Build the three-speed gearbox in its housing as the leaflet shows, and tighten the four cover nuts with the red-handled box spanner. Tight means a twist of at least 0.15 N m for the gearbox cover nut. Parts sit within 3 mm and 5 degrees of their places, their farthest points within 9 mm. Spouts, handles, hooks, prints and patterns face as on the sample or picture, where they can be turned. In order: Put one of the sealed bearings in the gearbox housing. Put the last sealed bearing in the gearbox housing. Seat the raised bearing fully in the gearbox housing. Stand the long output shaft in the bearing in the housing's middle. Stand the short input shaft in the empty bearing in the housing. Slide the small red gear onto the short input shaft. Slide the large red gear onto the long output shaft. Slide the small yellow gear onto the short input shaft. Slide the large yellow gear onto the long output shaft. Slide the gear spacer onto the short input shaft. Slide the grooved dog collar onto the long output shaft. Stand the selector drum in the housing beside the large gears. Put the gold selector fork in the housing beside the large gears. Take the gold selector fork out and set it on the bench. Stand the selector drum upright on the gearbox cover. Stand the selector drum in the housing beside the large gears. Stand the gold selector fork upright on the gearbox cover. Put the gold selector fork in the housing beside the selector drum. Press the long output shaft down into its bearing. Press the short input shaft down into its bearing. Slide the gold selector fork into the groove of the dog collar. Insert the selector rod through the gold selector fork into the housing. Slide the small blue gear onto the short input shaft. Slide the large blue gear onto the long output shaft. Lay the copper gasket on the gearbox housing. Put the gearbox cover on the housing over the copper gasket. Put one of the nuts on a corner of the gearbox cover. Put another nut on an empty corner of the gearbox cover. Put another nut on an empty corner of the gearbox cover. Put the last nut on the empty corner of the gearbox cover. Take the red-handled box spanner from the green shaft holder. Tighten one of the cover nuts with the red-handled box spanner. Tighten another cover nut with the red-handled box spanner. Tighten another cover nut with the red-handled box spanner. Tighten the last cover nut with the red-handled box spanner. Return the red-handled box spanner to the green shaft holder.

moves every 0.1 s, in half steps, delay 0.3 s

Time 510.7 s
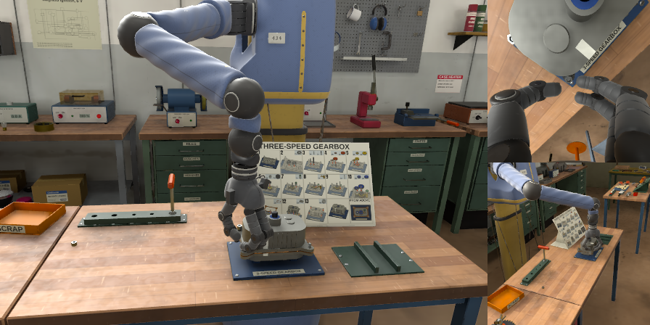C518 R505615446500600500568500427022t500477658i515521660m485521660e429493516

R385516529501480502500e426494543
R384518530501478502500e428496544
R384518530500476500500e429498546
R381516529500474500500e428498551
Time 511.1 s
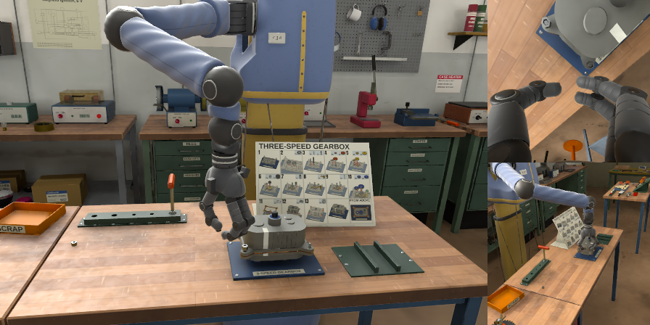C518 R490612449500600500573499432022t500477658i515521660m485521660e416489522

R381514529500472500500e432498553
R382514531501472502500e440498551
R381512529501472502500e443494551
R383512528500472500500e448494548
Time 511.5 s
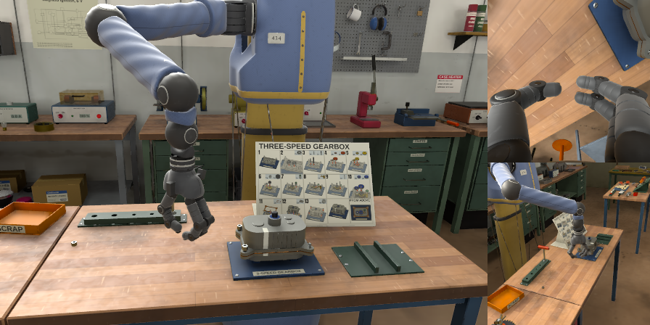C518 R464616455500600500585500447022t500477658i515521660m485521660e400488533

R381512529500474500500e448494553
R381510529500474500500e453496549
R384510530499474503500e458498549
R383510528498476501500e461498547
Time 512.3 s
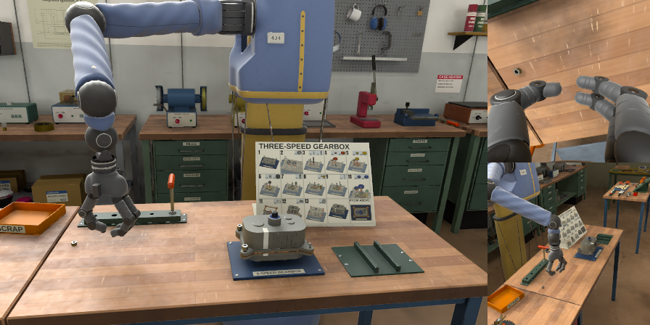C518 R411623467500600500599500485022t500477658i515521660m485521660e376484557

R442526516498496501500
R474520507
R495512503
hold
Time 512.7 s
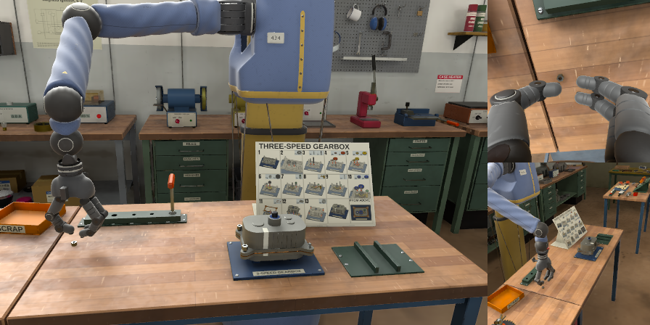C518 R388628472500600500600500496022t500477658i515521660m485521660e370485565

hold
hold
hold
hold
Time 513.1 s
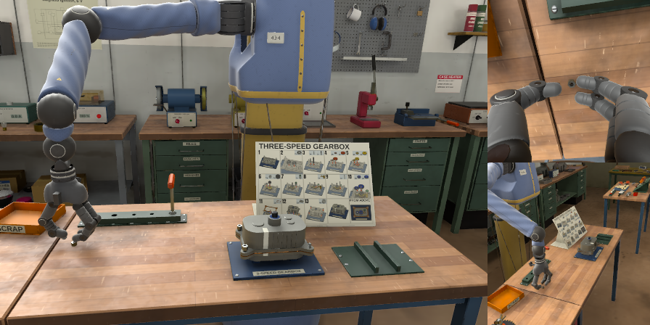C518 R384632473500600500600500497022t500477658i515521660m485521660e369486565

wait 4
R504494502
hold
hold
hold
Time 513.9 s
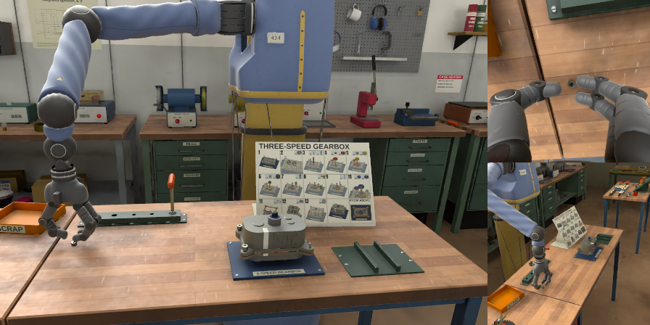C518 R384632473500600499600500497022t500477658i515521660m485521660e369486565

R503498501500496500500
R506502498501490502500
R508504497501484502500
R509504496500480500500
R507502496500480500500
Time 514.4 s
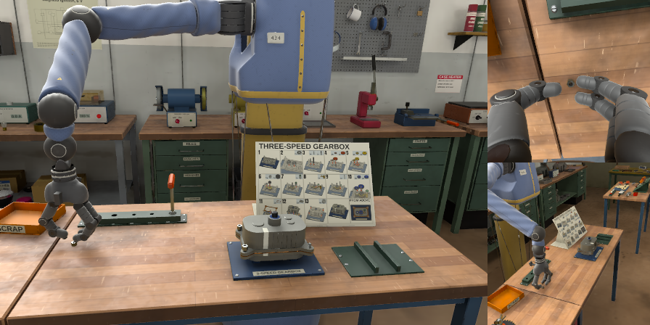C518 R385632472500600500600500499022t500477658i515521660m485521660e370486565

R507502496500480500500
R505504497500484500500
R504506500
R504508502
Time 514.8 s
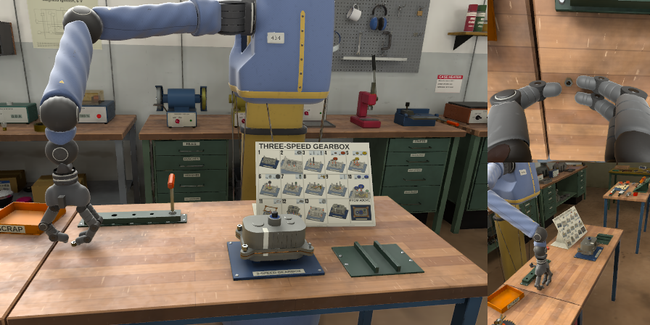C518 R386634471500600500599500513022t500477658i515521660m485521660e371487563

R502508503e510508486
R502508503e510508486
R501506502e510510489
R501506502
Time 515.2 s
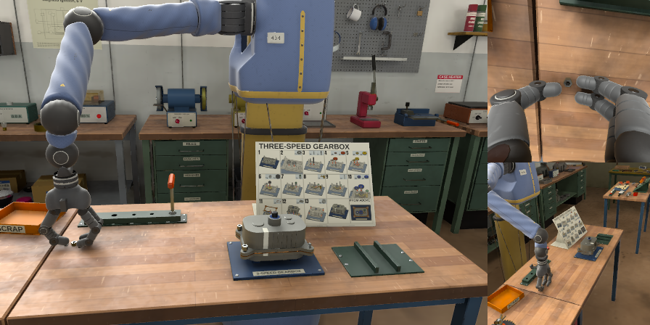C518 R387636471500600500598500519022t500477658i515521660m485521660e372487561

R502496503
R502494503
R501496502
hold
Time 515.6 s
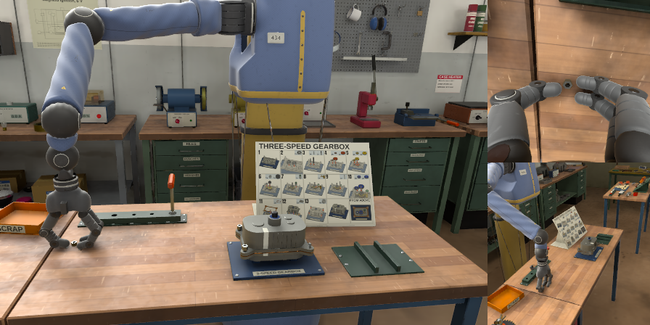C518 R387637471500600500598500519022t500477658i515521660m485521659e373488560

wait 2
Rt500505500i500495500m500496500
hold
Rt500505500i500495500m500496500
Rt500503500i500495500m500496500
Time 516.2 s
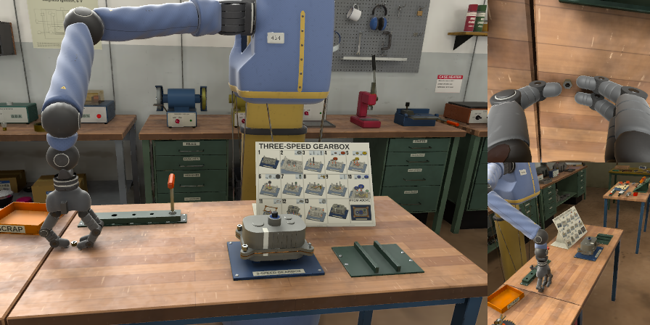C518 R387637471500600500598500518022t500477658i515521660m485521660e373488561

Rt500503500i500495500m500496500
Rt500503500i500495500m500496500
Rt500503500i500495500m500496500
Rt500499500i500501500m500496501
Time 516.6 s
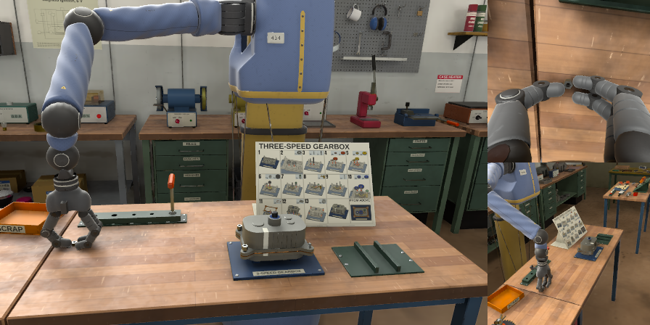C518 R387637471500600500598500518011t500482658i515515660m485516660e373488561

Ri500500499m500496500
Rm500495500
R501498502t500502499i500498499m500500499
Rt500504498i500497499m500500499
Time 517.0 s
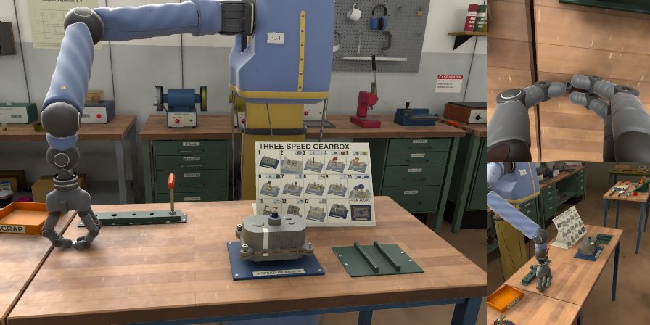C518 R387637471500600500598500518007t500483659i515513661m485512660e373487561

Rm500500499
Ri500497499
Rt500503499
hold
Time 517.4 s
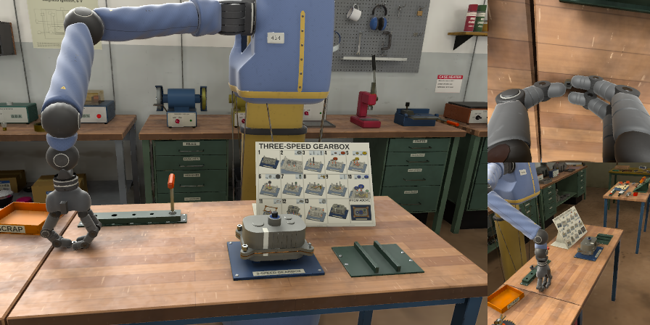C518 R386637471500600500598500518005t500484658i515513660m485510659e373488561

Ri500496499
R502498503
hold
hold
R502492503
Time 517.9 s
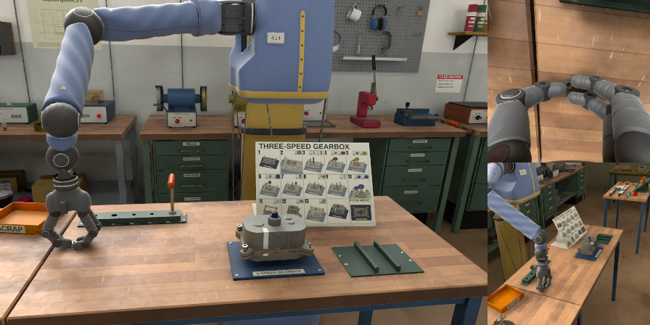C518 R386637471500600500598500518005t500484658i515513660m485509659e373488561

R502486503
R501480502
R503480501
R503486501
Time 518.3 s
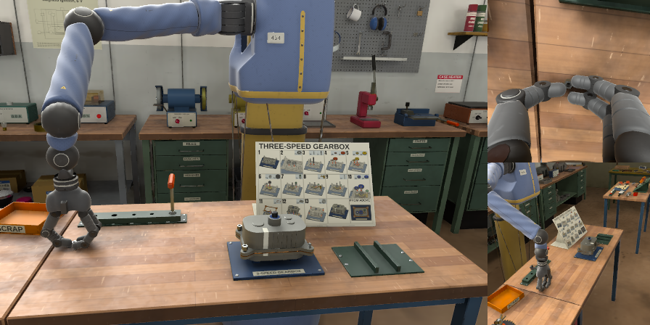C518 R387637471500600500598500518005t500484659i515513660m485509659e373487561

hold
hold
hold
hold
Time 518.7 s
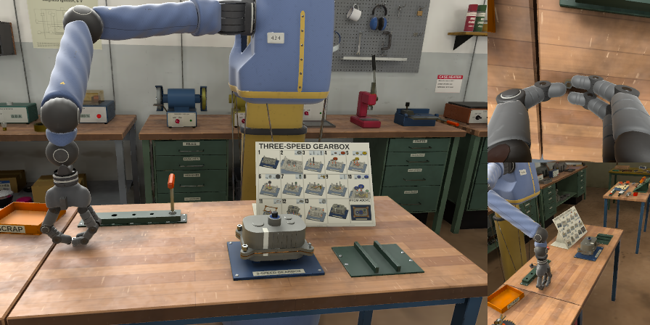C518 R387634471500600500598500518005t500484659i515513660m485509659e372486562

R513470499500498500500
R528442496500496500500
R560426485500494500500
R589426479500492500500
R609434473502492499500e531478456
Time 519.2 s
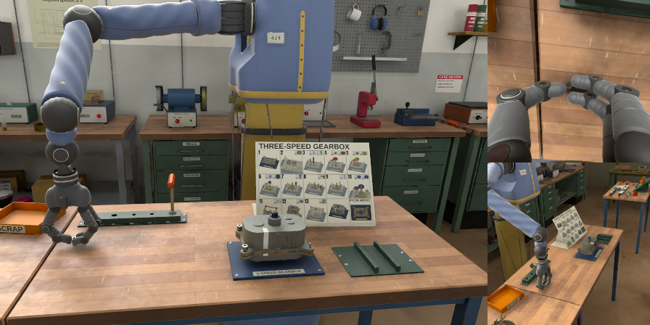C518 R387633470500600500598500519005t500484659i515513661m485509659e372485562

R617444472502490499500e539482446
R623454473501490502500e546486442
R622458476501490502500e549490442
R623462477502488499500e551494443
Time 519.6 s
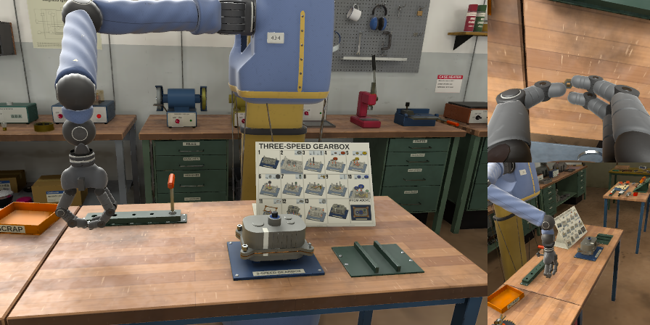C518 R404618466500600500597500524005t500484659i515513661m485509659e374480558

R625466479501486497500e553496442
R625470479500488500500e559498443
R626472481500488500500i500495498m500499500e564496440
R631476482500486500500e570498438
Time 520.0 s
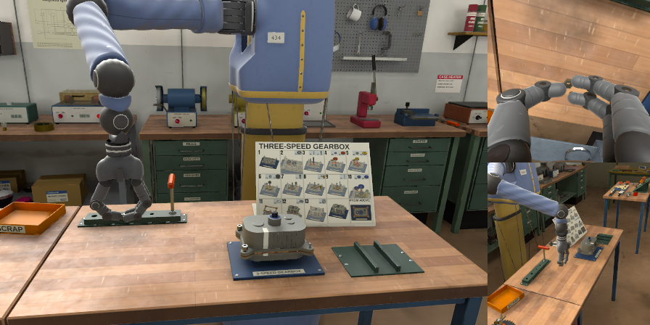C518 R430609460500600500595500532004t500484659i515513661m485509659e383476547

R630478483500486500500e572502442
R628476484501488497500e573496443
R627482487501488497500
R630484487500486500500
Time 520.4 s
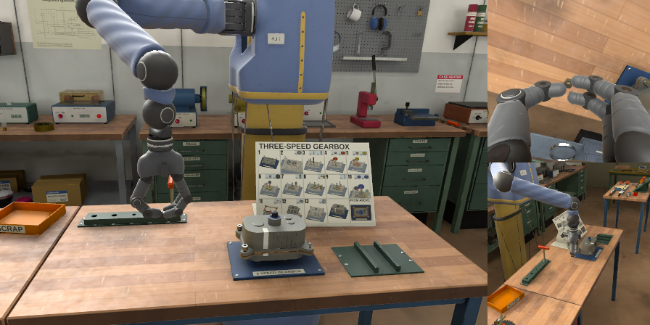C518 R457604456499600500591500541004t500484659i515513661m485509659e396475535

R631486489500488500500
R631488489499488498500e589504450
R629490493499488498500e591502453
R630492495500488500500e599508455
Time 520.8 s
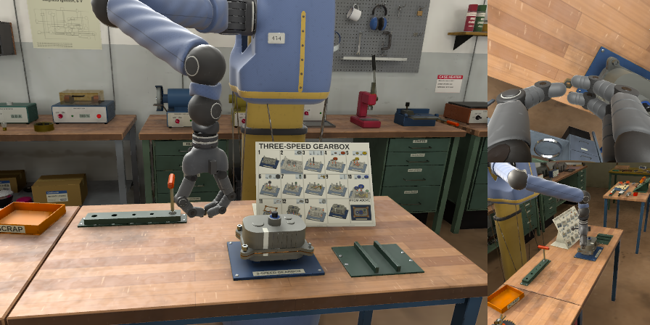C518 R485601452500600501587500550004t500484659i515513661m485508659e413474523

R632496498500490500500e603512457
R631502501497490499500e600514464
R628506503497492499500e603516467
R622522512499492498500
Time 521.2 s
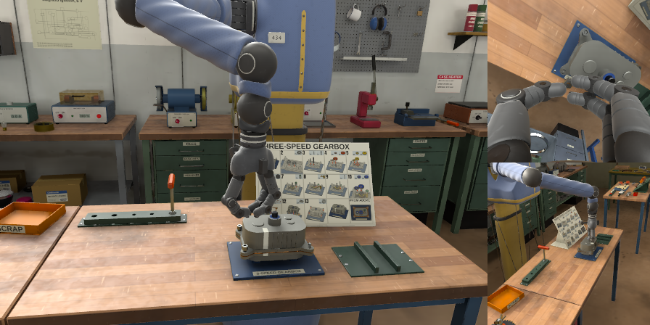C518 R513599450500600501582499557004t500484659i515513661m485508659e433474513

R607544519500494500500
R567562516
R528572510
R504554507
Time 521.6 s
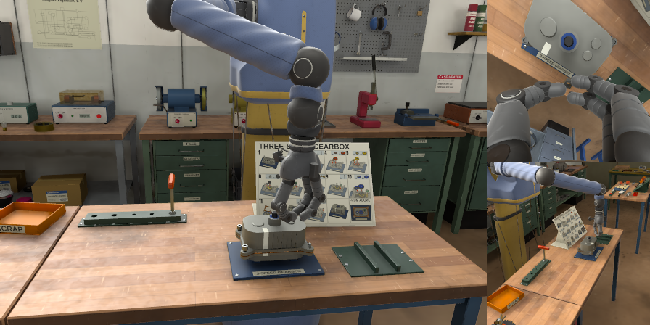C518 R540602450500600501578499563004t500484659i515513661m485508659e455477506

R499526503
R501508502
R502500503
Rt500503499i500495496
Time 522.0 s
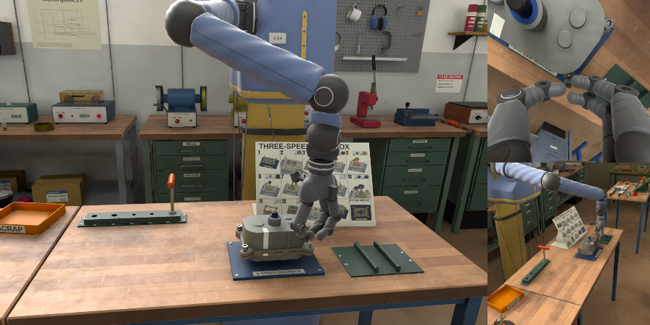C518 R549616452500600501577499563004t500484659i515513661m485508659e464486505

hold
hold
hold
hold
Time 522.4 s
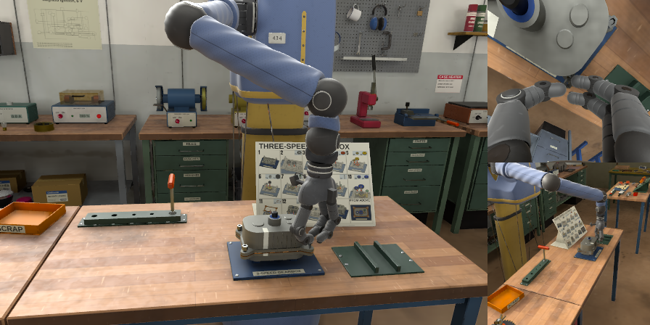C518 R549617452500600500577500564004t500484659i515513661m485508659e464487505

hold
R502498503
R502502503
R502506503
R502508503
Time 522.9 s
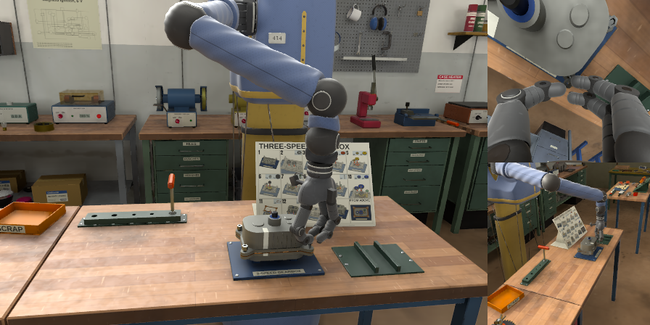C518 R549617452500600500577499563004t500484659i515513660m485508659e464487505

R502510503
R502510503
R501508502
R501508502e507504500
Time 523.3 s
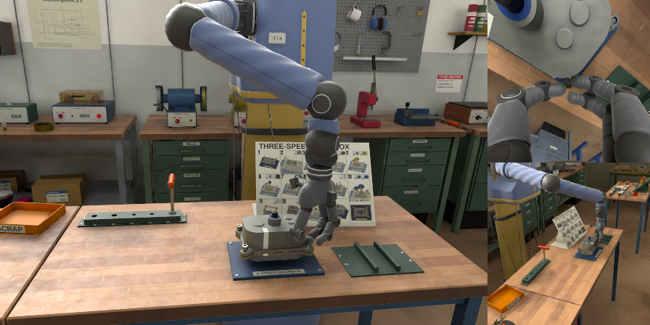C518 R549619453500600500577499563004t500484659i515513660m485508659e464488505

R501506502
R501502502
R501498502i500495499
hold
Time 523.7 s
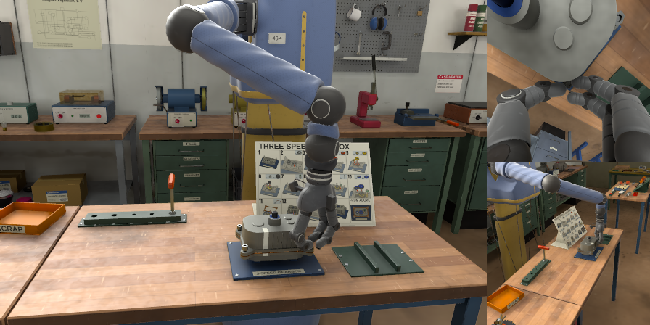C518 R549621453501600500577499564004t500484659i515513659m485508659e465489505

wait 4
R501498502t500502499i500497499
Rt500501500i500499500
Rt500499500i500501500m500501500
Rt500497500i500503500m500503500
Rt500495500i500504500m500505500
Rt500494500i500506500m500509500
Rt500497500m500508501
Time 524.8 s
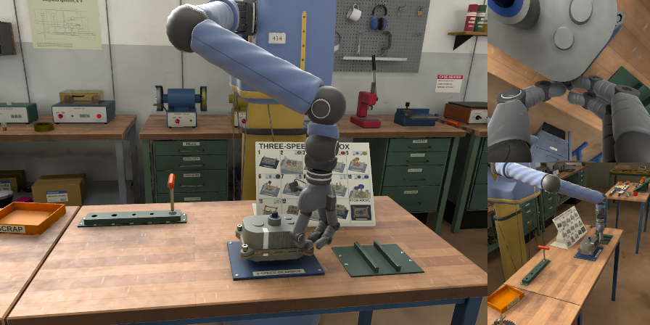C518 R549621453500600500577499563005t500484659i515514660m485509659e465489505

Rm500506501
Ri500501500
hold
hold
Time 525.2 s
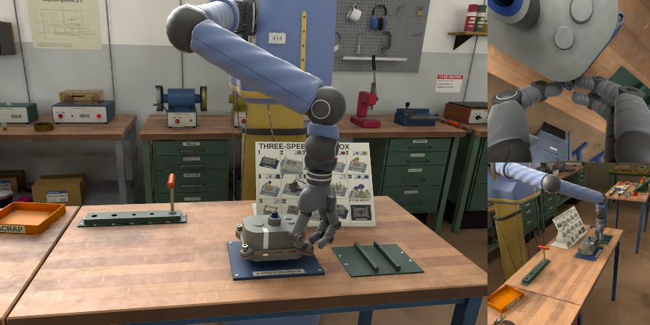C518 R549621453500600500577499563017t500479659i515519660m485517659e465489505

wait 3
R502494503
R502484503
R501468502
R502446503
R502428503
R501416502
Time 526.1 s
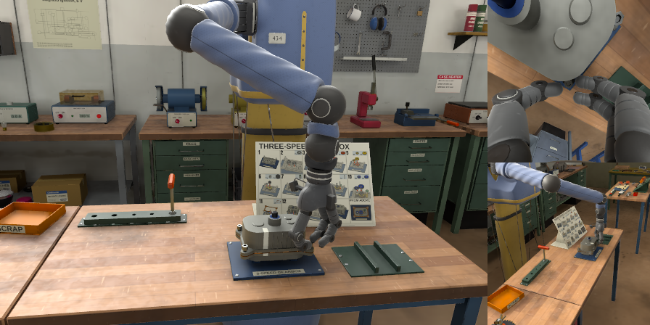C518 R549620453501600500577499563018t500479659i515520660m485519660e464489505

R502426503e496458498
R503452501e506460498
R502476503e511476495
R503488501
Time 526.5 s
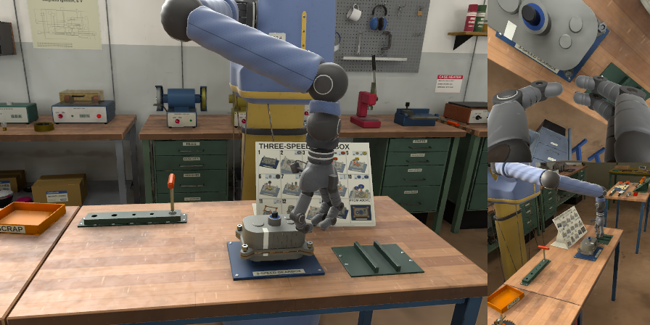C518 R549606453501600500577500564018t500479659i515520660m485519660e461481505

hold
hold
hold
hold
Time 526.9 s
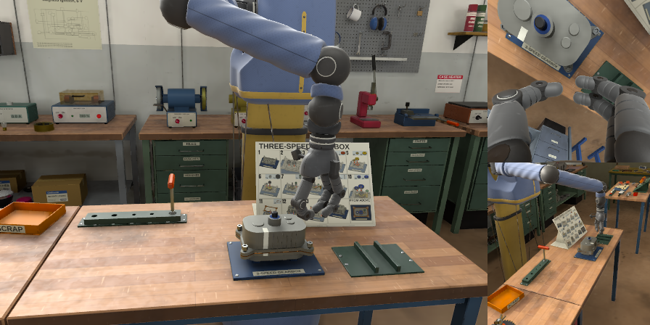C518 R549600453500600500577500564018t500479659i515520660m485519660e461475505

hold
Rt500495505i500505505m500506506
Rt500477516i500524516m500525517
Rt500450520i500550520m500551520
Rt500443513i500559512m500560512
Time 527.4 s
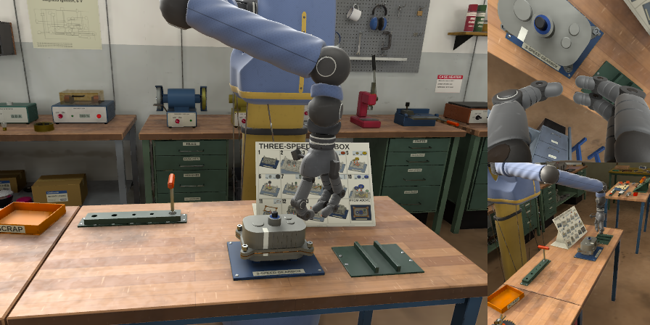C518 R549600453500600500577499564018t500479659i515520660m485519660e461474505

Rt500458503i500542503m500542503
Rt500476497i500521498m500521498
Rt500488497i500511498m500510498
Rm500506498
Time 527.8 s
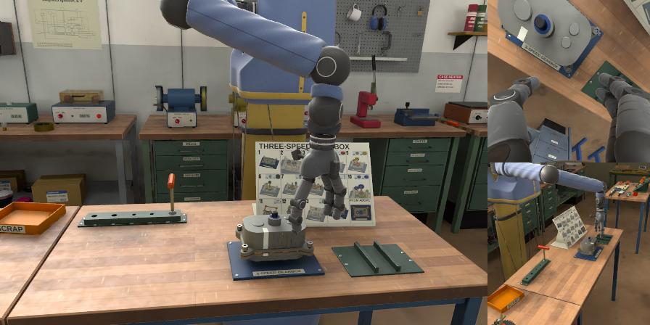C518 R549600453500600500577499564126t500425680i515574681m485575681e461474504

Rt500500499i500500499m500501499
R489488509500492500500t500511499i500489499m500490499
R473476520500482500500m500489499
R446472538500466500500t500511499i500490499m500490499
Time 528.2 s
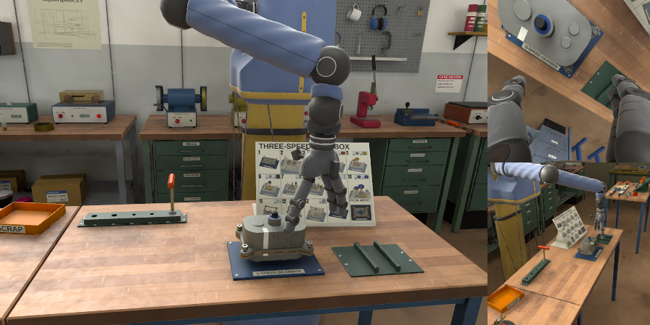C518 R549600453500600500577499564152t500409677i515590679m485589679e461474505

R424476552500450500500t500508500i500489500m500489500
R410482560502438499500t500507500i500488500m500488500
R406484561503432501500t500506500i500488500m500488500e414462529
R406488561503426501500t500506500i500488500m500489500
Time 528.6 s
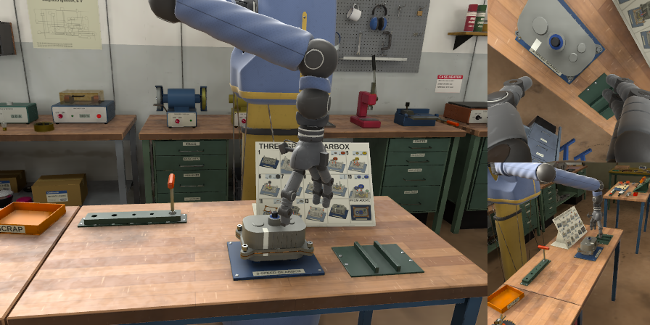C518 R541596458500600500564500577132t500422676i515576678m485577678e453471506

R409488559503422501500t500507500i500488500m500488500
R406492561504418502500t500508500i500488500m500488500
R409490559504418502500t500509500i500488500m500488500e428466539
R409490559503418501500t500509500i500488500m500488500e432466542
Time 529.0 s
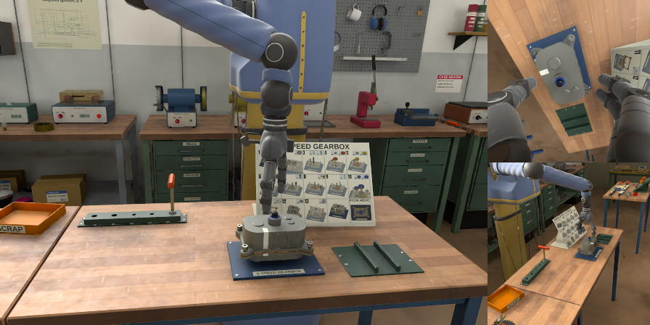C518 R520593471501600501516499599109t500430677i515561678m485562678e433462513

R409490559504416502500t500509500i500488500m500488500
R409492561502416503500t500509500i500488500m500488500
R409492561501416502500t500509500i500488500m500488500
R407490562501418502500t500511500i500488500m500488500e425480561
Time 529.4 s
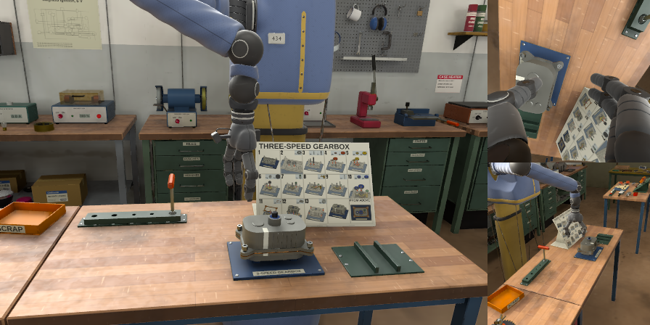C518 R499592483499600502456498590084t500440677i515547678m485548678e416455522

R408490560502422503500t500512500i500488500m500488500e430478562
R408492560502426503500t500512500i500495500m500495500
R408492560502430503500t500512500i500495500m500495500
R404492562502436503500t500512500i500497500m500496500
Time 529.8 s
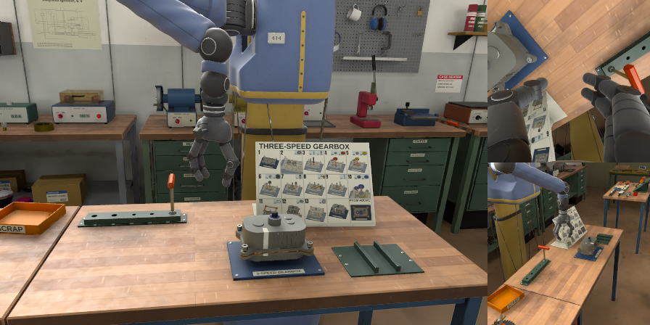C518 R478590496497600501412497547058t500452677i515533678m485533678e399449535

R407496562501444502500t500505500i500499500m500499500
R424506552501464502500t500508498i500492498m500492498e431530578
R444514539501484502500t500505500i500499500m500499500e441552567
R471516521501496502500t500508498i500495499m500494499e466552539
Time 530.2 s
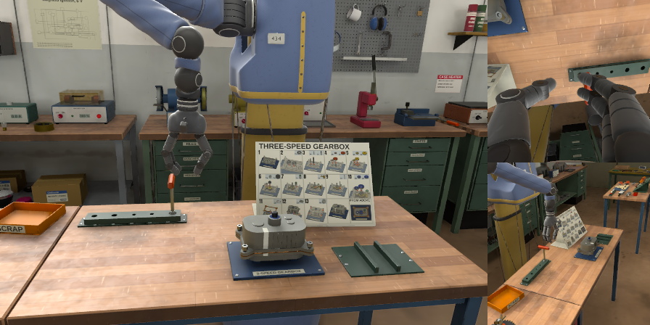C518 R458589509496600500400496498037t500467677i515527678m485527678e382448552

R489514509t500500501i500502501m500502501e483538518
R502504499t500500501e497518502
Re498510501
hold
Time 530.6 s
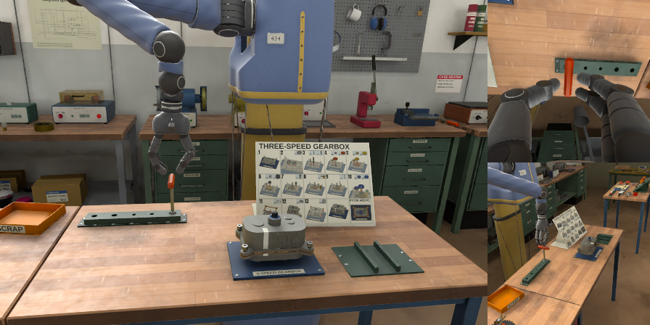C518 R447592515496600499401496486026t500474676i515523677m485523677e369456566

Ri500501500
hold
hold
hold
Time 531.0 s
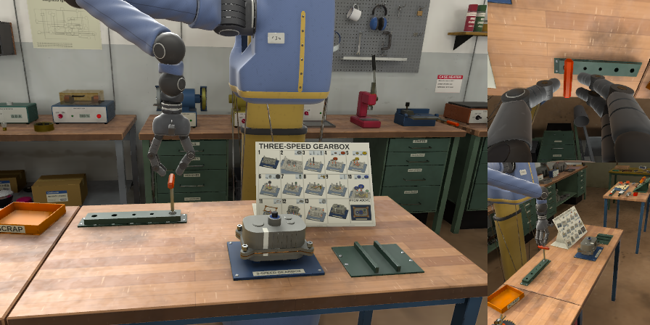C518 R447593515495600500401495486029t500473677i515525678m485525678e369458566

hold
R503506505
R503514508e493526507
R500520507e493536507
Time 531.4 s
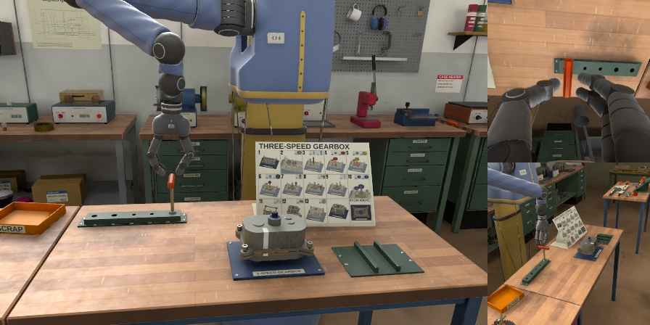C518 R447593515495600500401495486030t500473677i515525678m485525678e369458566

R500524504e497530502
R501526502e501520497
R502524503e502516496
R504516502e498514501
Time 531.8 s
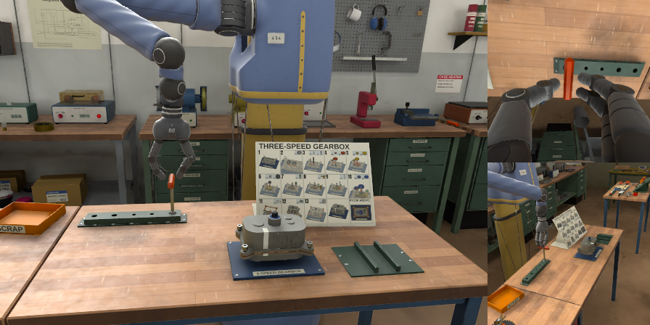C518 R447597516495600500401495486030t500473677i515525678m485525678e368462567

R502508503
R501500502
hold
hold
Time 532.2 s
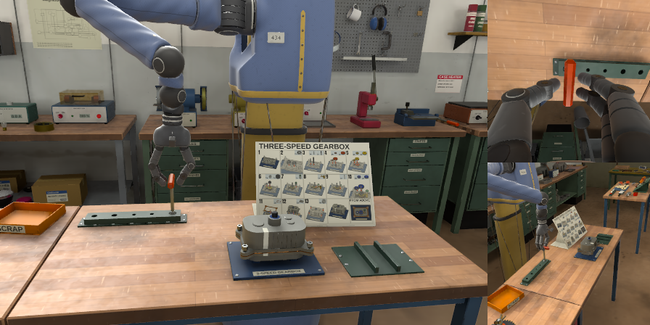C518 R447602516495600500401495486030t500473677i515525678m485525678e369465565

Rt500506500i500495500m500495500
hold
Rt500506500i500495500m500495500
Rt500506500i500495500m500495500
Rt500506500i500495500m500495500
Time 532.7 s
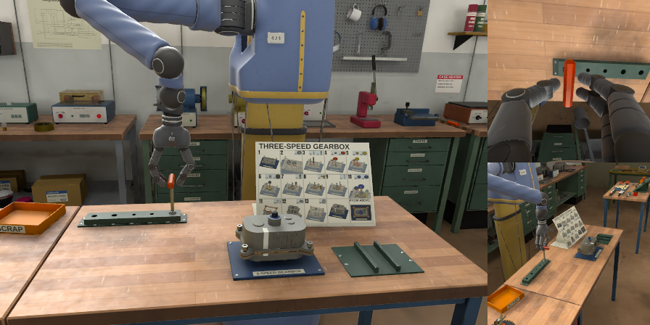C518 R447602516496600499401496486028t500474677i515525678m485524678e369466566

Rt500503500i500495500m500495500
Rt500505498i500496499m500496499
Rt500515493i500490495m500489495
Rt500525488i500483492m500482492
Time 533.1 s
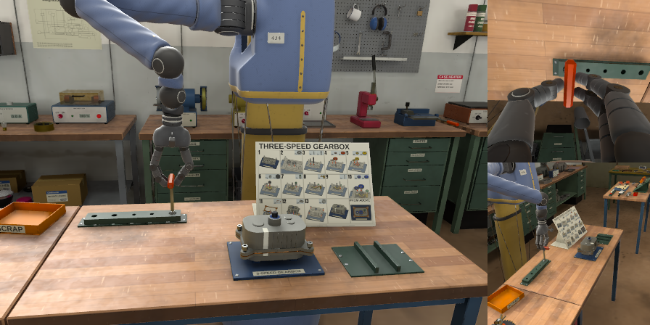C518 R447602516496600499401496486015t500481678i515519679m485519679e369466566

Rt500526486i500481491m500480491
Rt500526487i500481492
Rt500525488
hold
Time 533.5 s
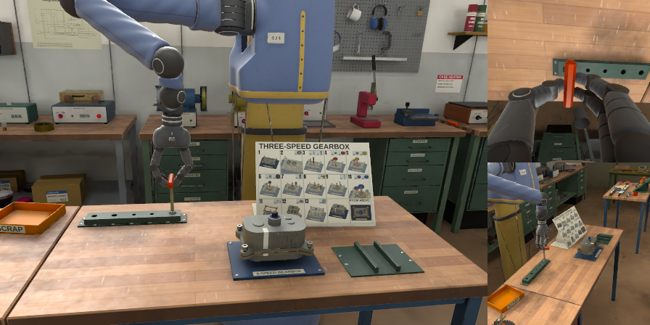C518 R447602516496600499401496486012t500483676i515517678m485517678e369466566

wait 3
R502488503
R502478503
R504474502
R503472501
R501462497
